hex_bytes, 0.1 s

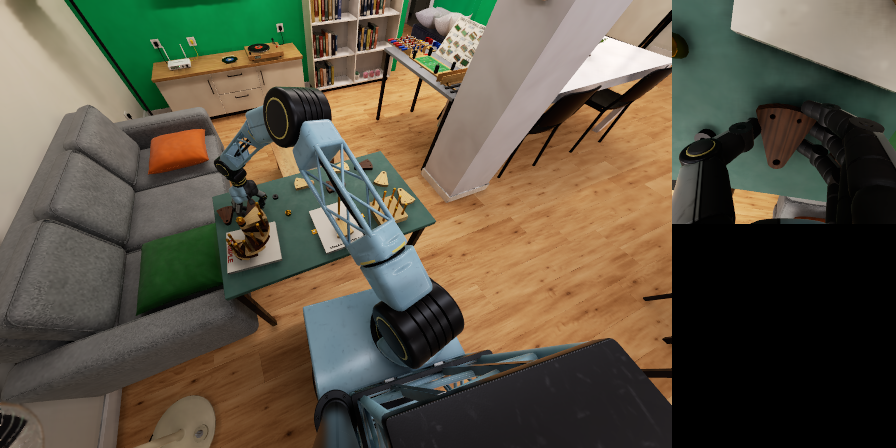R -395 845 656, 0 100 0, -85 0 -53, 61, tips 0 -41 175, 30 31 177, 0 43 178, -30 29 177. Base. Camera 1638, 0 83 56, 100 0 0

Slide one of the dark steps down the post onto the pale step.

84F7767427FF7FF7E4B21800800800800800800800800800800800800800800800
